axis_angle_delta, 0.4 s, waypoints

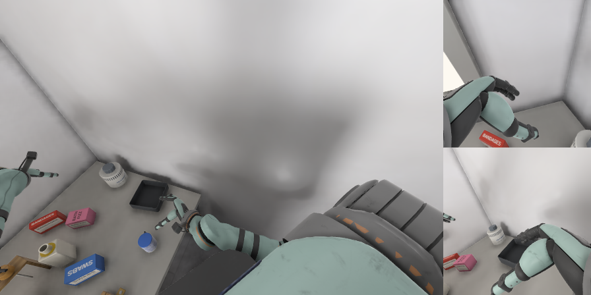R 378 0 975, 42 80 -42, 88 -47 0, 81, tips 13 -10 103, 18 89 104, 3 90 105. L 695 293 1044, 43 -38 -82, -66 -75 0, 64, tips 13 -1 104, 18 -77 105, 4 -77 105. Base. Camera 63 -44 1548, 58 -38 -72, -54 -84 0

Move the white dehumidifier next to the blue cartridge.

right position: 0.0 0.1 0.0; thumb: 0.0 0.0 0.0
left position: 0.0 0.1 0.0; gripper: 6.3; thumb: 0.0 0.0 0.0; index: 0.0 -0.1 0.0; middle: 0.0 0.0 0.0
base: -0.9 -0.1 -9.2
